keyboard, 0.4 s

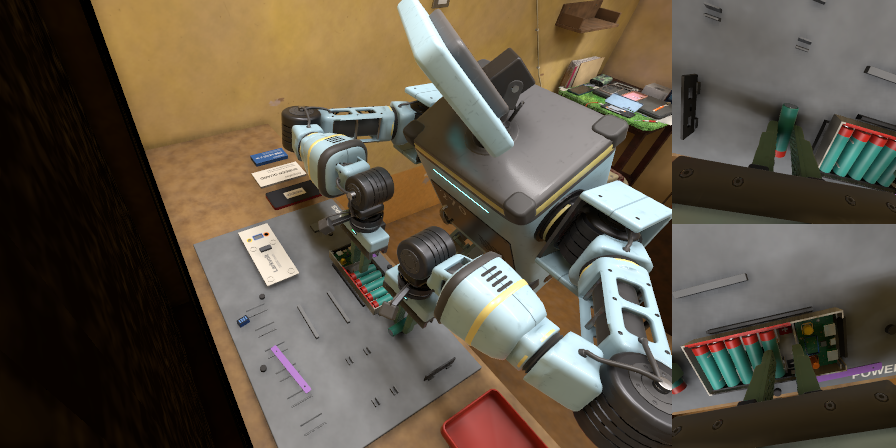R 84 621 545, 0 100 -1, -51 1 86, 22. L 168 635 401, 0 100 1, -57 0 82, 17. Base. Camera 1483, 3 68 73, 100 -5 0

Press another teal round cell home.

R> a9 r37 w13 q7 x3 L> a3 r33 w5 k1 q6 x17
